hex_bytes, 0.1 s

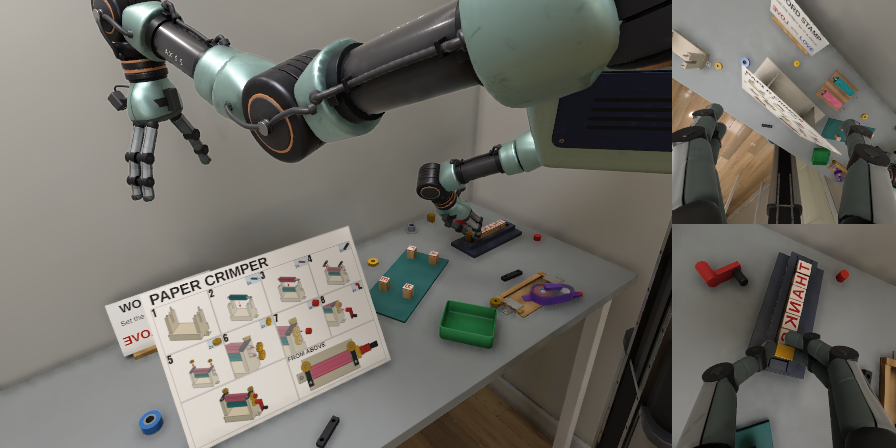R 320 614 1021, 52 80 28, 72 -25 -64, 12, tips 0 -17 145, 12 9 145, -12 16 148. L -283 233 642, 0 100 0, 38 0 92, 126, tips 0 75 145, 12 -74 147, -12 -74 147. Base. Camera 1472, -4 48 88, 100 9 0

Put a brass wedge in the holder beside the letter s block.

8078037F5800800800DE68007E8802800813800800813804800800800800800800000800800800800800800800800800800800800
